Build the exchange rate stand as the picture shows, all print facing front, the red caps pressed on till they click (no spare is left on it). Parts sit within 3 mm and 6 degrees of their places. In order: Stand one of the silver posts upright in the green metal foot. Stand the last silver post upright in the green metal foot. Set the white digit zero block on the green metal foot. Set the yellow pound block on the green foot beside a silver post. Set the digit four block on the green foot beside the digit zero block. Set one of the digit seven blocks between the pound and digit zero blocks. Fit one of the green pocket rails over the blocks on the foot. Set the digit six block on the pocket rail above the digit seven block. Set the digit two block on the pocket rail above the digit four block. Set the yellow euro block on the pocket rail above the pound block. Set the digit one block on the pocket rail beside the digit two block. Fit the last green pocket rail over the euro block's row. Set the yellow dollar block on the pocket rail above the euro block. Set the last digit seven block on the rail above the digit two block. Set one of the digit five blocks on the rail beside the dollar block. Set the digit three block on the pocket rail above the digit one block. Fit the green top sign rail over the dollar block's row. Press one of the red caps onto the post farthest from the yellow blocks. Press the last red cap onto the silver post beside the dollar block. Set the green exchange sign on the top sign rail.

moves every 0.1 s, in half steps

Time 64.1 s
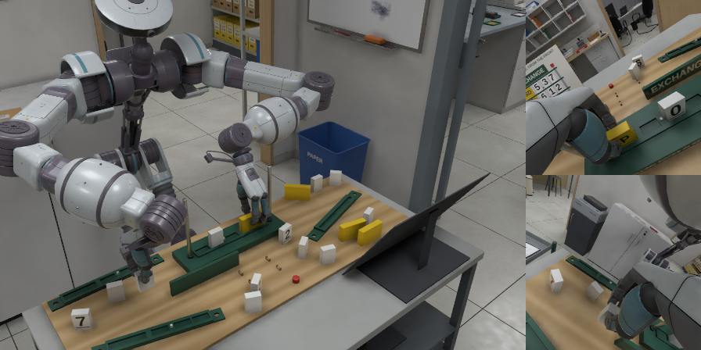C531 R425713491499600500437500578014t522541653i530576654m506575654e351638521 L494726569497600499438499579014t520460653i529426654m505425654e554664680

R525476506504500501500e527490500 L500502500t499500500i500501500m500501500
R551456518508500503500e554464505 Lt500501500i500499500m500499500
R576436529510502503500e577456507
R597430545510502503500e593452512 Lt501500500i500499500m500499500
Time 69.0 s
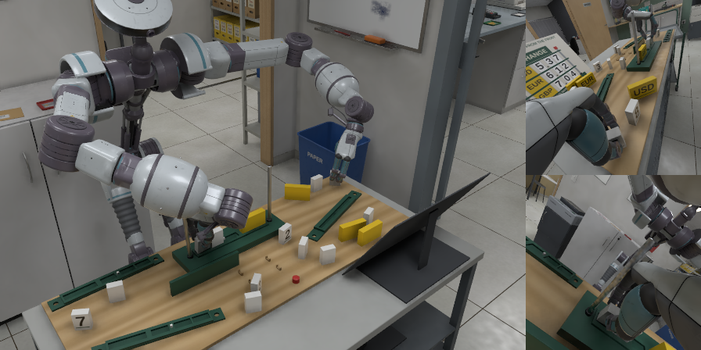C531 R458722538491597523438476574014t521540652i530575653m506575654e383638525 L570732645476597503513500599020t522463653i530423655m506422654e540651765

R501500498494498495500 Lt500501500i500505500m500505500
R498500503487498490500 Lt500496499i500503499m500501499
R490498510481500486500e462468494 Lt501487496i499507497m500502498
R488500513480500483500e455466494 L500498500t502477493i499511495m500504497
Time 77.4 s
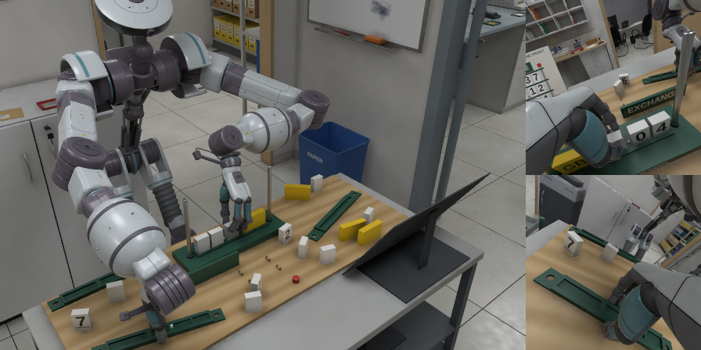C531 R437737467499600500461500592037t522527654i530585655m506586655e387654526 L479721557481597485438500578025t521465653i530420654m505420654e549679674

Rt500508498i500498499m500497499e509500502 L574430491513504490500e519432504
Rt501512498i500495499m500496499 L606432489519506484500e518426509
Rt501513498 L618444493523510480500e516430509
R500504500503500500500i500494499m500496499 L626466502528514473500e515442516
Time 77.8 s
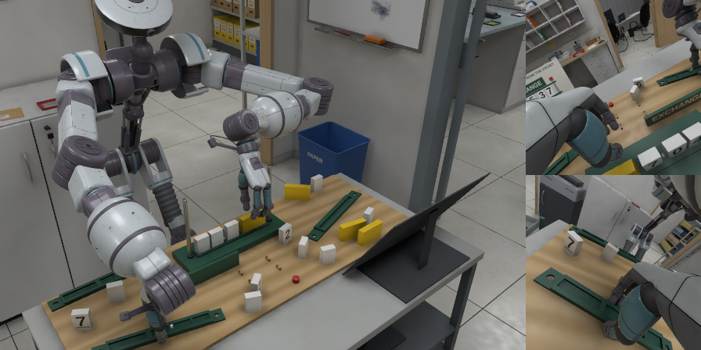C531 R437737467499600500461500592036t522528653i530585654m506585655e387653526 L498709556491600497441497581026t521465653i530418655m505419654e552665675

L629486511526516469500e510454520
L628508516520516470500e510470533
R500504503 L629526521515514474500e511484546
L630532520510512480500e511496553
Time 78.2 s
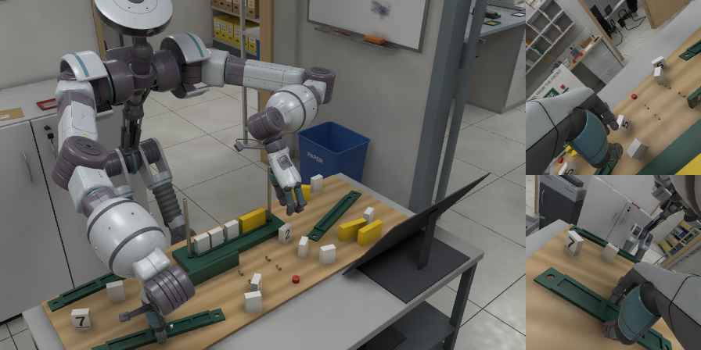C531 R437737467500600500461500592036t521529653i530585654m505585655e388653526 L524710560511599512450495587026t521465653i530418655m505419654e555659682

L632528514504510485500e509498554
R500502503 L628526509500510490500e507502550
R500496503 L624520505498508493500e505502544
R500476500 L618514503496506495500e502502537
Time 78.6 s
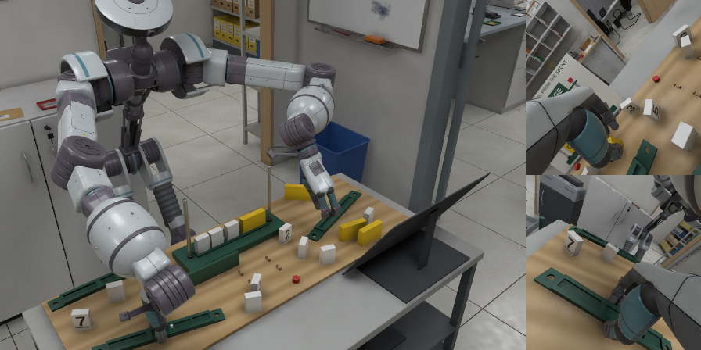C531 R437737467499600500461499592035t522529654i530585655m505585655e387653526 L551715562520597513456497590026t521465653i530418655m505419654e556659691

R500452500 L606512502495504496500e501504528
R498432503500504500500 L576520502e501506518
R496420509503512500500 L542526501497502498500
R490404520504532498500e435442484 L516522499
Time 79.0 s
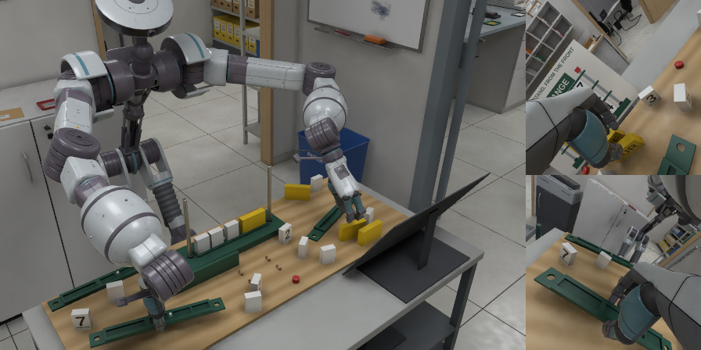C531 R437725468499600501464499593035t522529654i530585655m505585655e383646524 L568719562521597511458499591026t521465653i530418655m505419654e556659695

R486392532508550496500e401432486 L504510498
R480388543508564493500e369430485
R480388550509568492500e356438492
R485386556510570490500e349442502
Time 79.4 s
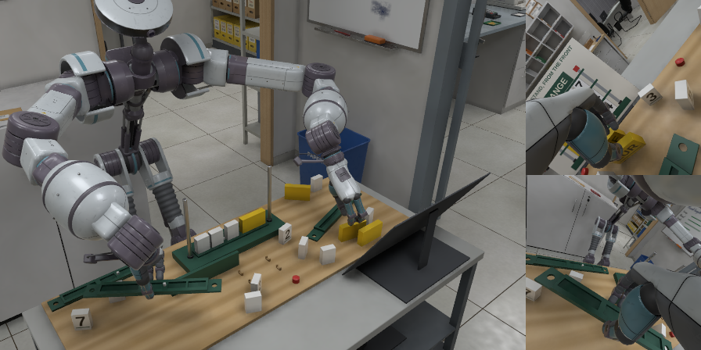C531 R435704476503600503504497600035t522529654i530585655m505585655e359632522 L568720562522597510458500591026t521465653i530418655m505419654e556660696

R493386562510570490500e347460511
R500392570508572489500e346478515
R506390572507572488500e354476526
R511394578507570488500e365472534
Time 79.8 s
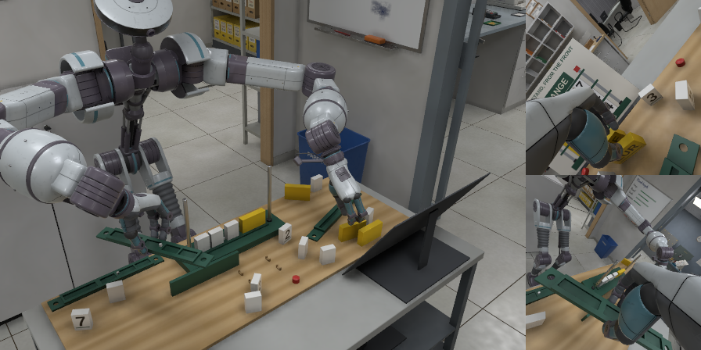C531 R435684487510599503545493589035t522529654i530585655m505585655e330624525 L568720562522597510458500591026t521465653i530418655m505419654e556660696

R519398584507570488500e378470539
R527408590507570488500e388472543
R532418594507570488500e406472542
R539430594505566486500e424466541
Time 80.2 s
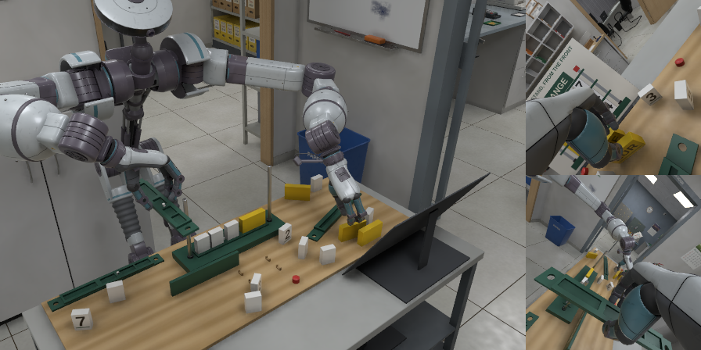C531 R440663506518598499584486552035t522529654i530585655m505585655e308617533 L568720562522597510458500591026t521465653i530418655m505419654e556660696

R543440592505564486500e444458538
R541460586504558488500e462454534
R539472574504550488500e480446530
R540482567503544490500
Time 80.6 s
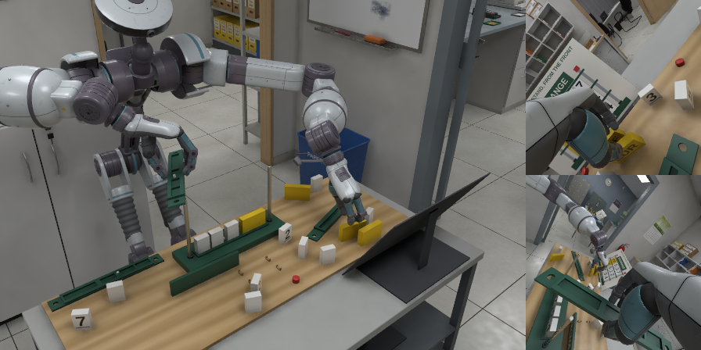C531 R448655521522597493596479518035t522529654i530585655m505585655e301607540 L568720562522597510458500591026t521465653i530418655m505419654e556660696

R537488560503540490500e506436525
R534498558502538491500e514452515
R532502554502536491500e521468506
R533504552500534490500e531482496
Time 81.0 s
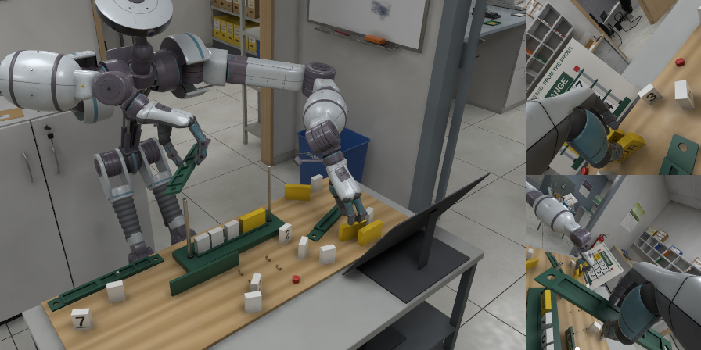C531 R456653534525596488596473487035t522529654i530585655m505585655e304597543 L568720562522597510458500591026t521465653i530418655m505419654e556660696

R536512552499536492500e543496482
R539520554500538490500e557512470
R544524555500540490500e574518461
R547534557500546487500e603510459
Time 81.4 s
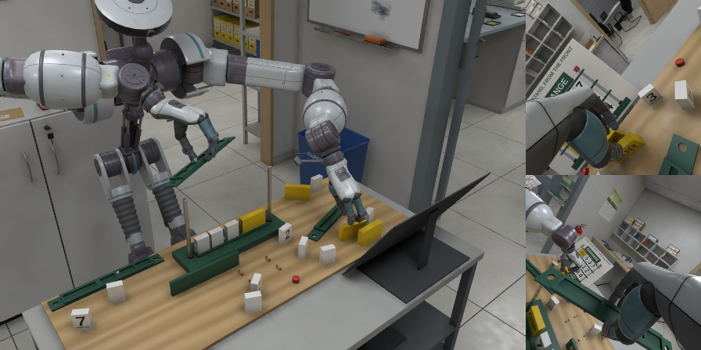C531 R464656545527594482587468463035t522529654i530585655m505585655e314598538 L568720562522597510458500591026t521465653i530418655m505419654e556660696

R552546561498552486500e642494464
R555558566498554486500e674508460
R555564563495552486500e696516469
R545566551496544489500e681516485
